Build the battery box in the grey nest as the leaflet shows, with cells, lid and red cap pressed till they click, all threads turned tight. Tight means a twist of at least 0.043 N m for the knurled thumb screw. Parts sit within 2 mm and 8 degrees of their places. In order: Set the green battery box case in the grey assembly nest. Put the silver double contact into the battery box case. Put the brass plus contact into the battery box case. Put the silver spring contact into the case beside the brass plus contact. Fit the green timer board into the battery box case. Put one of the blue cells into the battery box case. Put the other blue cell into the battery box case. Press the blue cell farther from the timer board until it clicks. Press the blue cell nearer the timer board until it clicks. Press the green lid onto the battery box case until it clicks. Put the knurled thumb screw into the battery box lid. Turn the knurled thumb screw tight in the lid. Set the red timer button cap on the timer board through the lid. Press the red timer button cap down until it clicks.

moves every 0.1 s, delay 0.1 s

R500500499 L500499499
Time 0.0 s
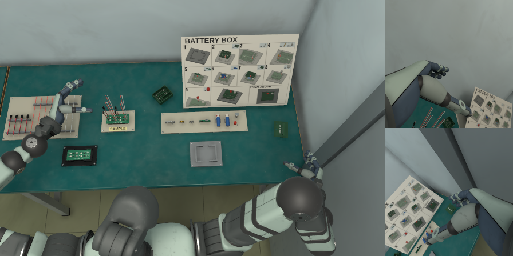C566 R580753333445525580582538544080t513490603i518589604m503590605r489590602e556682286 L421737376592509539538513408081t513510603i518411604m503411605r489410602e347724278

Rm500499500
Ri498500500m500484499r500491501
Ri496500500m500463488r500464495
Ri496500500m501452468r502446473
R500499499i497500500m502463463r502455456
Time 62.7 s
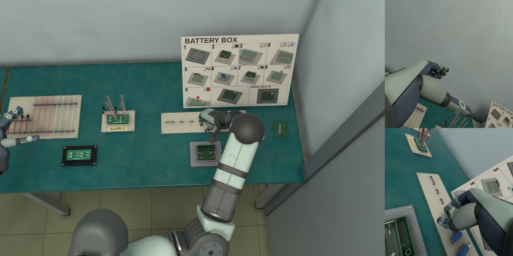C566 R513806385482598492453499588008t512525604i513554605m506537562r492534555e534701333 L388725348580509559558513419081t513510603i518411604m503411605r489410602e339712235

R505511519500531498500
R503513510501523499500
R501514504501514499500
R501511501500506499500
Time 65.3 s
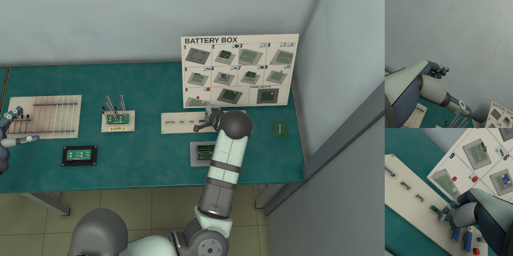C566 R514815393482598499495500600000t513532604i513548605m505537561r492534555e529706337 L388725348580509559558513419081t513510603i518411604m503411605r489410602e339712235

R500499499
R500495499t500504499m500500497r500500498
R500490499m500500497r500500498
R500490499r500500498
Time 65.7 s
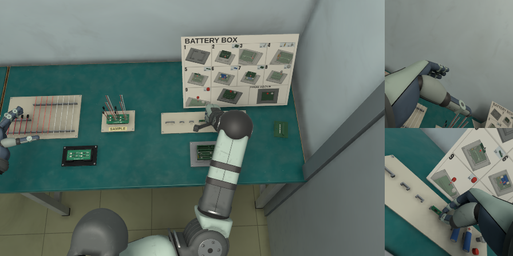C566 R514813393482598499495500600000t513533604i514547605m505537558r492534552e529705336 L388725348580509559558513419081t513510603i518411604m503411605r489410602e339712235

R500491497t500505499i500496499m500500498r500500498
R500489491500501503500
R500486482501501506500
R500487469502501509500
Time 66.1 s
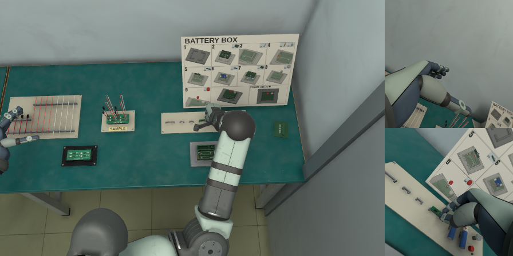C566 R514808388477597500496499600000t513533604i513548605m505537556r492534550e532700333 L388725348580509559558513419081t513510603i518411604m503411605r489410602e339712235

R500489459503501511500t501503499r500501500
R500494454503501512500t501502499i501497499m500500501
R499500453503501512500t501501499i501498499r500500501e538507483
R499505462502501510500t500501500m500500502r500500502e535515487
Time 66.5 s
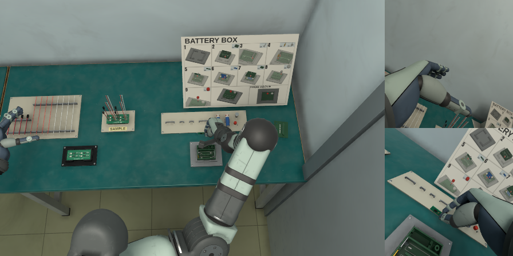C566 R513806369461592505498493600000t513532604i514548605m505537557r492535551e546699325 L388725347580509559558513419081t513510603i518411604m503411605r489410602e339712235

R500508473502501508500t500503499i500498499m500500502e528519491
R500507484501501505500t500505499i500496499m500500501e516516496
R500505493500500503500t501506499i500495499m500500499r500500499
R500502498m500500498r500500498
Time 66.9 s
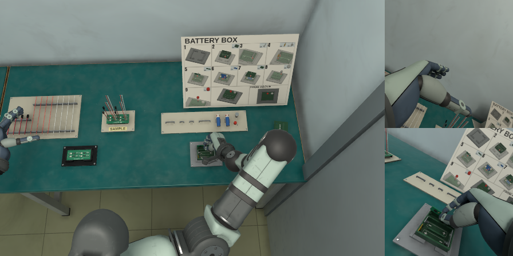C566 R513808364454589507500492600000t513533604i513548605m505537558r492535552e554705323 L388725348580509559558513419081t513510603i518411604m503411605r489410602e339712235

hold
Rt501504499i501496499
Rt500503499i500497499
R500500499t500502499i500498499m500500501r500500501
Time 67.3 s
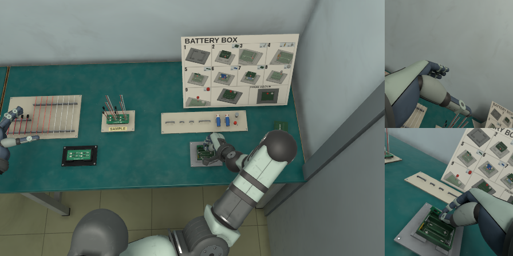C566 R513808364454589507499492600000t513533605i514548606m505537557r492535550e554705323 L388725348580509559558513419081t513510603i518411604m503411605r489410602e339712235

R500503500502501500500t500501499m500500502r500500502
R501505500503503501500i500499499m500500503
R502505499i500499500r500499502
hold
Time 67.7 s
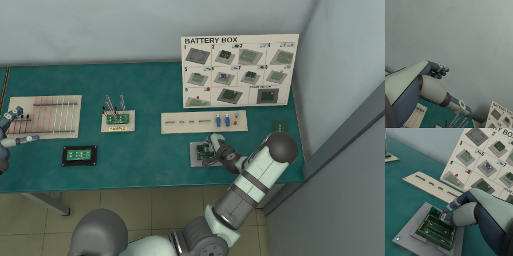C566 R513810364454588510502490599000t513532604i513548605m505537559r492534552e557709323 L388725348580509559558513419081t513510603i518411604m503411605r489410602e339712235

R502501499t501505499i501495499
R502500499i501494498m500500498r500501499
R502499499t501504499i501496498
R501499498t500503499i500497499
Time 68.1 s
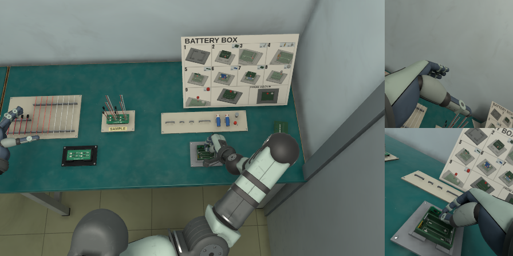C566 R514810364454588510502490599000t513533604i514547605m505537558r492535552e557709322 L388725348580509559558513419081t513510603i518411604m503411605r489410602e339712235

Rt500502499i500498499
R501500497m500500501
Rr500499501
R501499498t501504499i501496499
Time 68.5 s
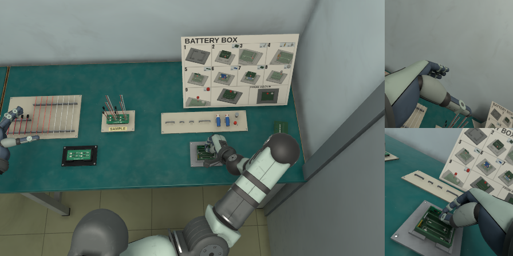C566 R514811364454588510502490599000t513532604i513547605m505537559r492534552e557709322 L388725348580509559558513419081t513510603i518411604m503411605r489410602e339712235

R500499499501501498500t501506499i501495499m500500499r500500499
R499499500501503496500m500500498
R499499500500503495500t501506498
R499499500500503495500t500504499i500496499r500500499
